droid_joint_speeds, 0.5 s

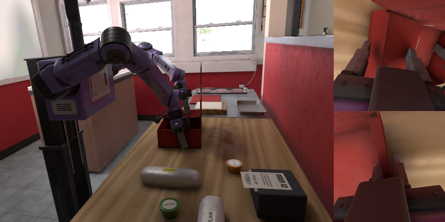R joints 118 11 41 101 -70 -55 96, 509 -73 841, 26 -8 -96, 1 -100 8, 17. L joints 122 58 43 116 -68 -43 63, 507 185 904, 28 -39 -88, 2 -91 41, 70. Torso joints 730. Base. Camera 604 -975 1264, -17 94 -29, 99 16 -6

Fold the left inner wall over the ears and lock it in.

[0.00, 0.00, 0.00, 0.00, 0.00, 0.00, 0.00, 0.87, 0.03, -0.56, -0.17, -0.07, -0.31, -0.33, 0.64, 0.26, -0.001, 0.000, 0.000, 0.000]
